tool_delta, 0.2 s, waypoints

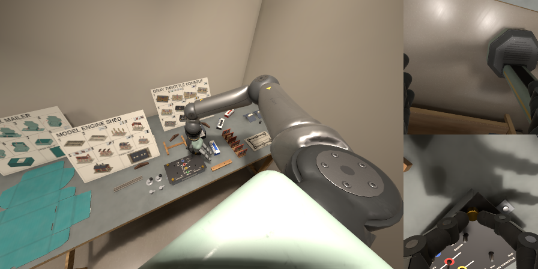R -38 683 450, 1 100 1, 95 0 -30, 8, tips 0 -11 144, 23 91 139, 0 15 145, -23 96 135. L -547 358 -135, 0 100 0, 82 0 57, 126, tips 0 76 145, 23 -74 147, 0 -74 147, -23 -74 147. Base. Head -34 49. Camera 742, 0 75 66, 100 0 0

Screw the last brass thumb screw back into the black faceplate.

R498498500499500585492t500502499i500499501m500497499r500497502 L500500500500500500500 B500501500
